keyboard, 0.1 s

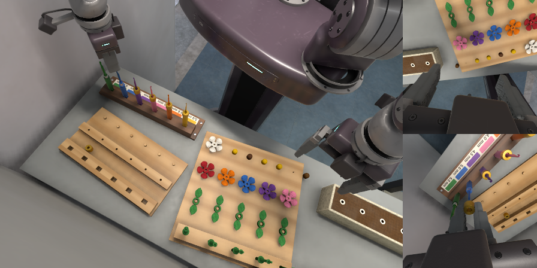R -180 473 402, 1 100 1, 47 1 -88, 17. L 285 417 127, 1 100 0, -71 1 70, 94. Base. Camera 663, 9 91 41, 99 -10 0

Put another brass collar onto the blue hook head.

R> f5 x17
